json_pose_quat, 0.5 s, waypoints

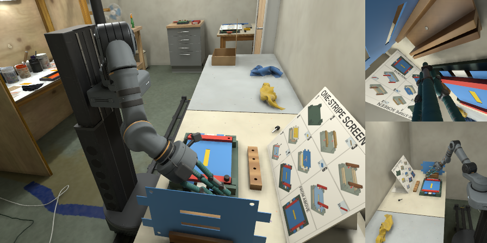R 564 -431 63, 71 6 -71, -70 -6 -71, 21. Base. Camera 583 -860 572, -22 83 -52, 97 22 -7
{"arm": {"position": [0.564, -0.431, 0.063], "rotation": [0.283, -0.679, 0.626, -0.259], "gripper": 0.021}, "base": [0.000, 0.000, 0.000]}

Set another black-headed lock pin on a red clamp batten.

{"arm": {"position": [0.524, -0.399, 0.113], "rotation": [0.281, -0.704, 0.615, -0.219], "gripper": 0.010}, "base": [0.000, 0.001, 0.000]}
